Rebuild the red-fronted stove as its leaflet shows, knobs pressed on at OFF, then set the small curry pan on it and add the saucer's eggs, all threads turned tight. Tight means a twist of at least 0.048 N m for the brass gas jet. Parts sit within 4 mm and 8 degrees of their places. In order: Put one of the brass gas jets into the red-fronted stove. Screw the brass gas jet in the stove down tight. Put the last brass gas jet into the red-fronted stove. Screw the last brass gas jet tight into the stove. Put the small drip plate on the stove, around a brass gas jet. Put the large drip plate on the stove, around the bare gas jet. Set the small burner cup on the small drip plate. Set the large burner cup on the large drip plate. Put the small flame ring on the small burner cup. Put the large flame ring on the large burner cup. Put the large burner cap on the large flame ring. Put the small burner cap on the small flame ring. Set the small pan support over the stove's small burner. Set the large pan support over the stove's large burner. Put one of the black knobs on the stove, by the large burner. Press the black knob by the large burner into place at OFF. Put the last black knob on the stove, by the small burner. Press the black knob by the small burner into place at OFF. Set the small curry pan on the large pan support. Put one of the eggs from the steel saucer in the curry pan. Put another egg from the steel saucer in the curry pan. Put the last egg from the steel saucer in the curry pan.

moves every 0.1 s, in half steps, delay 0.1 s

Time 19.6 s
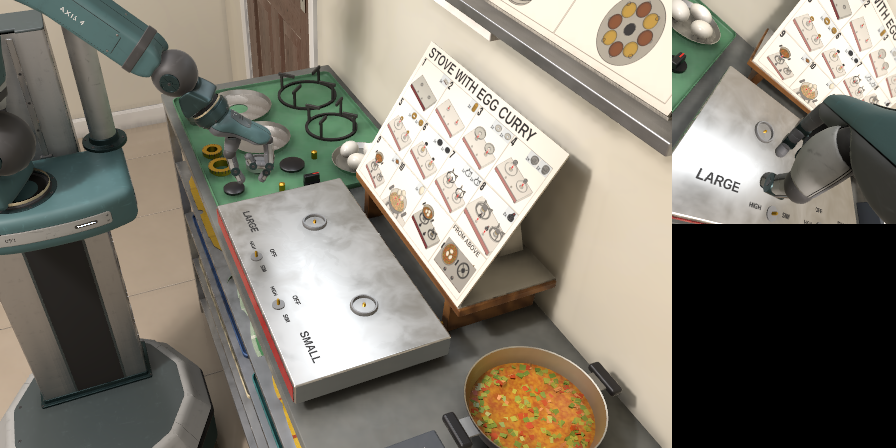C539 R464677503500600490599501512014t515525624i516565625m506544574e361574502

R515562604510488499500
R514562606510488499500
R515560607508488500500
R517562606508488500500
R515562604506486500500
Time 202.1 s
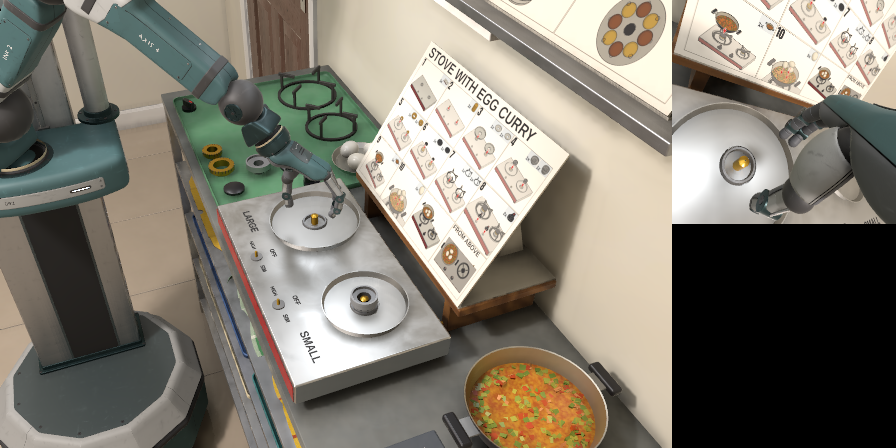C539 R489688498501600500597499477070t515504624i521589625m504590625e387588519

R453514606501482501500
R453514604501482501500
R453514604500480500500
R453516606500478500500
R453516606501478501500
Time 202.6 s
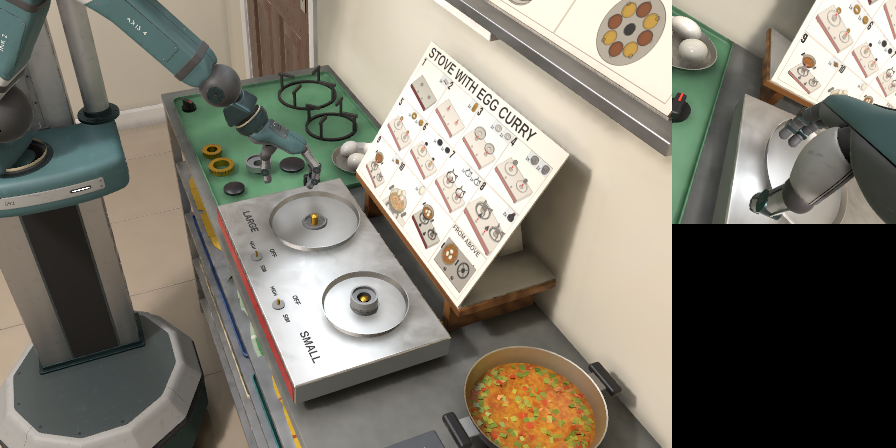C539 R478691521500600500600500491070t515504624i521589625m504590625e380583527

R455518605501478501500
R455520605501478501500
R453522606501476501500
R453522604500476500500
R455524599500478500500
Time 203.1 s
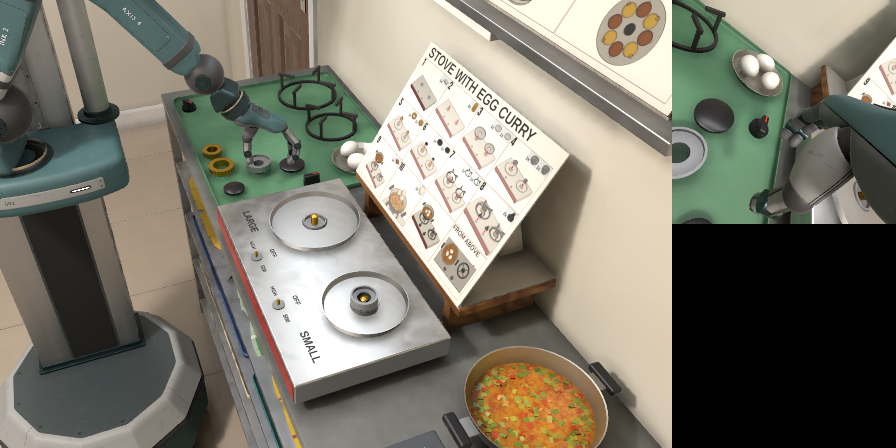C539 R465697550500600500599500513070t515504624i521589625m504590625e376581534

R461522586503482500500
R471518566501486501500
R484510539500492500500
R493504517500496500500
hold
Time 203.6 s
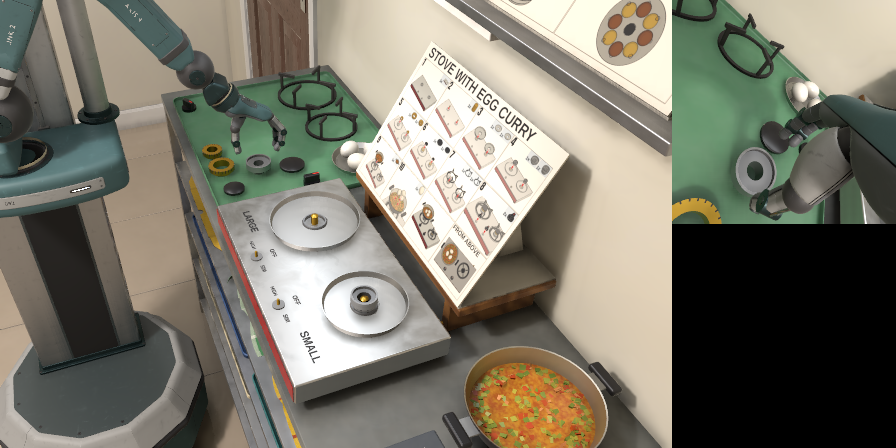C539 R457701567500600500596500528070t515504624i521589625m504590625e376582540

hold
hold
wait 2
R501498501
hold
hold
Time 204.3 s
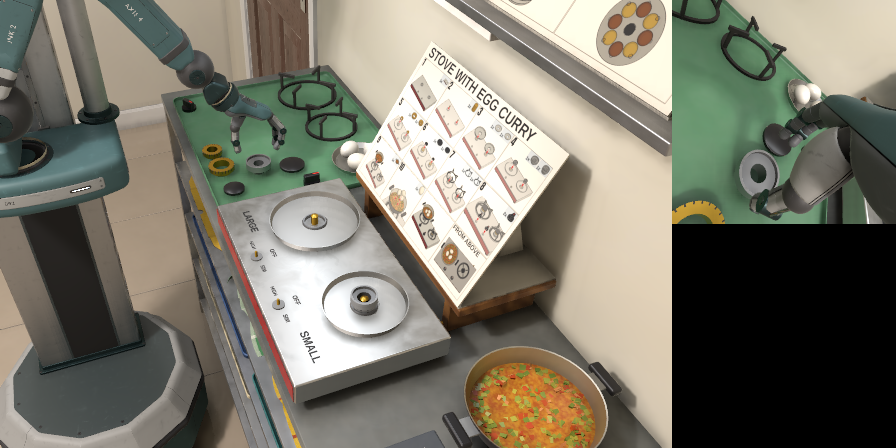C539 R457701568500600500596500529070t515504624i521589625m504590625e376582540

hold
R499520499
R499538499
R500544500
R500538500
R499528499
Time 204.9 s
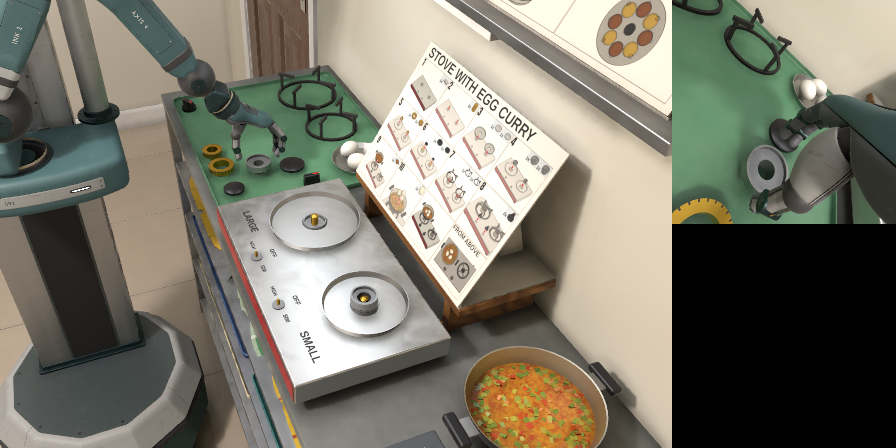C539 R457707568500600500596500529070t515504624i521589625m504590625e380584541

R499522499
hold
R500504500
hold
Rt500507500i500495500m500495500
hold
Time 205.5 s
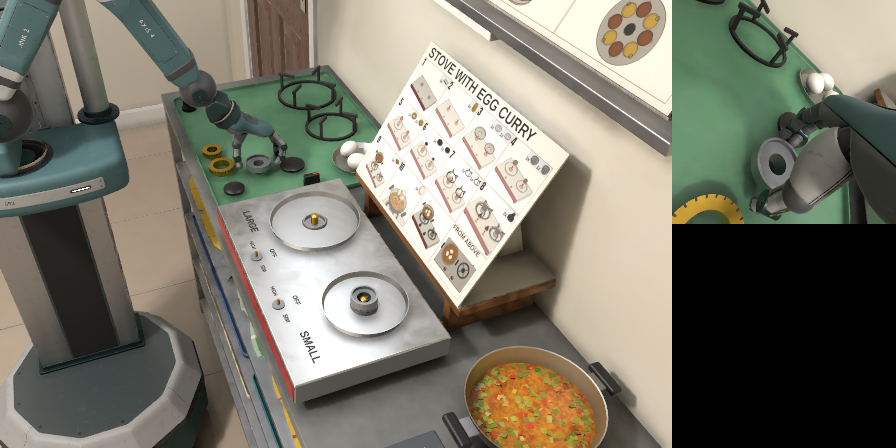C539 R457712568500600500596500529070t515504624i521589625m504590625e383586542

Rt500506500i500495500m500495500
Rt500505500i500495500m500495500
Rt500504500i500495500m500495500
Rt500504500i500495500m500495500
Rt500501500i500499500m499500500
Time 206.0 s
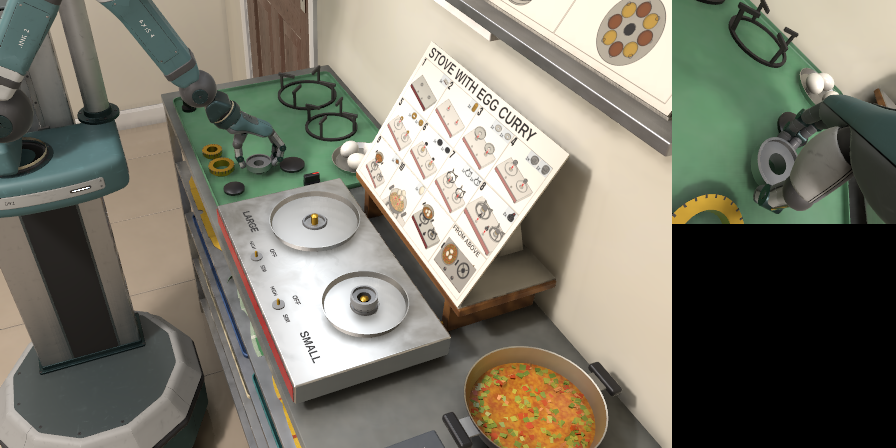C539 R457712568500600500596500529055t515512624i521582625m504582625e383586542

Rt500506500i500497500m500499500
Rt501511499i500494499m500498499
Rt501514498i500492499m500496499
hold
Rt500514498i499491499m500494499
hold
